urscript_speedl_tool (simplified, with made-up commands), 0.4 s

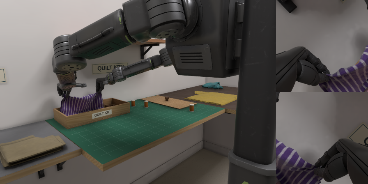R -250 203 1121, -40 87 29, -70 -50 52, 0, tips 12 28 104, 18 38 104, 3 35 104, -11 38 102, -23 40 91. L -391 203 999, -23 87 44, 41 50 -76, 0, tips 11 -32 105, 19 -39 104, 3 -40 106, -11 -38 102, -23 -40 92. Base. Camera 336, 0 19 98, 100 2 0

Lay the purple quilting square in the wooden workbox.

right: speedl(in_tool([0.018, -0.133, 0.063, 0.21, -0.01, -0.01]), a=5)
right: rq_move(255)
right: set_thumb([0.000, 0.000, 0.000])
right: set_index([0.000, 0.000, 0.000])
right: set_middle([0.000, 0.000, 0.000])
right: set_ring([0.000, 0.000, 0.000])
right: set_little([0.000, 0.000, 0.000])
left: speedl(in_tool([0.019, 0.130, 0.062, -0.21, 0.01, 0.00]), a=5)
left: rq_move(255)
left: set_thumb([0.000, 0.000, 0.000])
left: set_index([0.000, 0.000, 0.000])
left: set_middle([0.000, 0.000, 0.000])
left: set_ring([0.000, 0.000, 0.000])
left: set_little([0.000, 0.000, 0.000])
set_base([0.000, 0.000, 0.000])
